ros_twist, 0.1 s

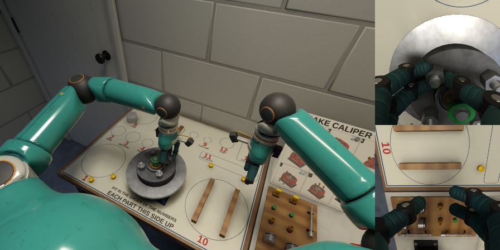R 420 -265 212, -1 0 -100, 100 3 -1, 28, tips 0 -23 145, 12 22 147, -12 22 146. L 422 3 124, 0 0 -100, -100 -5 0, 11, tips 0 14 145, 12 -16 146, -12 -12 146. Base. Camera 21 -227 710, 68 28 -67, 42 -91 5

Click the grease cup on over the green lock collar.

right_twist: {linear: {x: 0.000, y: 0.000, z: 0.000}, angular: {x: 0.00, y: 0.00, z: 0.00}}
right_gripper: {position: 0.028}
right_thumb: {thumb_x: 0.000, thumb_y: 0.000, thumb_z: 0.000}
right_index: {index_x: 0.000, index_y: 0.000, index_z: 0.000}
right_middle: {middle_x: 0.000, middle_y: 0.000, middle_z: 0.000}
left_twist: {linear: {x: 0.000, y: 0.000, z: 0.000}, angular: {x: 0.00, y: 0.00, z: 0.00}}
left_gripper: {position: 0.000}
left_thumb: {thumb_x: 0.000, thumb_y: 0.000, thumb_z: 0.000}
left_index: {index_x: 0.000, index_y: 0.000, index_z: 0.000}
left_middle: {middle_x: 0.000, middle_y: 0.000, middle_z: 0.000}
cmd_vel: {linear: {x: 0.000, y: 0.000}, angular: {z: 0.00}}
